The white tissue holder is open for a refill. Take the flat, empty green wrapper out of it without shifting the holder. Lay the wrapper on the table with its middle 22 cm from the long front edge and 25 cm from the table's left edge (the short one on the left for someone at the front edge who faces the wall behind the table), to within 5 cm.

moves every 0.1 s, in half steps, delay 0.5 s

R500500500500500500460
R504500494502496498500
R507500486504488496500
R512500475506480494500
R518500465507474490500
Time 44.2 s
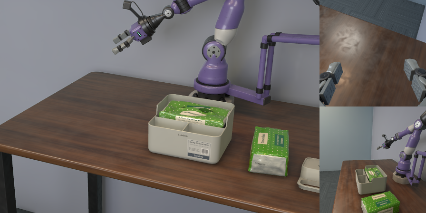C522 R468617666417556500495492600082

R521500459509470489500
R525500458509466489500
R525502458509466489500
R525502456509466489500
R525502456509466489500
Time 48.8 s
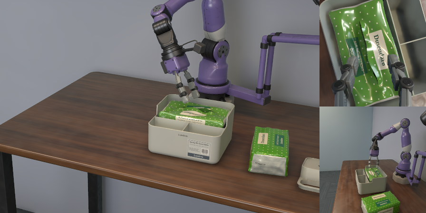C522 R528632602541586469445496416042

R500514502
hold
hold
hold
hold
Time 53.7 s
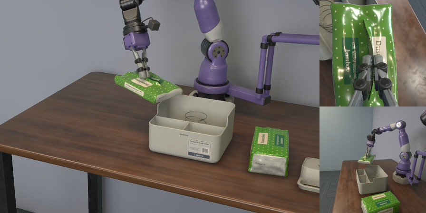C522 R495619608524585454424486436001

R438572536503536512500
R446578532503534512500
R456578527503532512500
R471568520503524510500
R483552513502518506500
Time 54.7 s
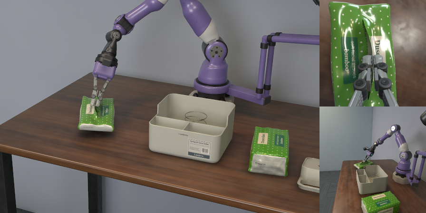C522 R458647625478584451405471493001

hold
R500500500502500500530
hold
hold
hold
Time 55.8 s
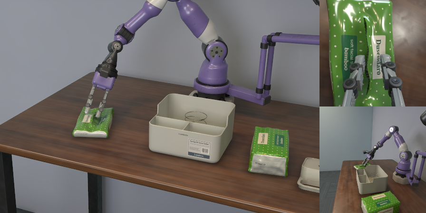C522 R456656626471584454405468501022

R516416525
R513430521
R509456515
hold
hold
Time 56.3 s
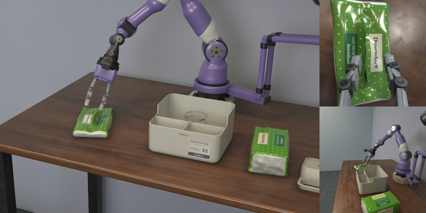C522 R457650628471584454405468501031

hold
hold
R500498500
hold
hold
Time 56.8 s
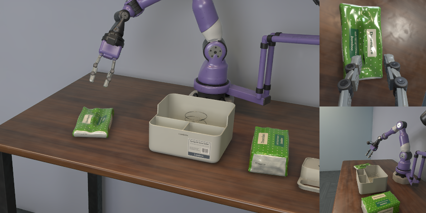C522 R461633633471584454405468501031

hold
hold
hold
hold
hold
hold
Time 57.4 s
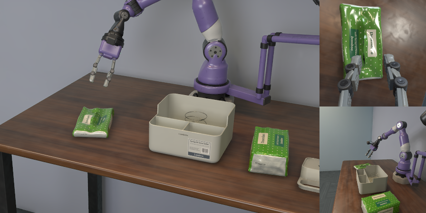C522 R461633633471584454405468501031

hold
hold
hold
hold
hold
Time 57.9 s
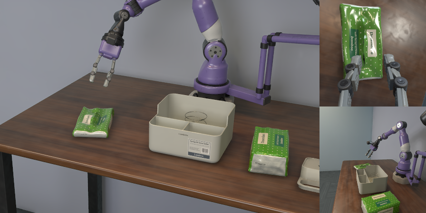C522 R461633633471584454405468501031

done
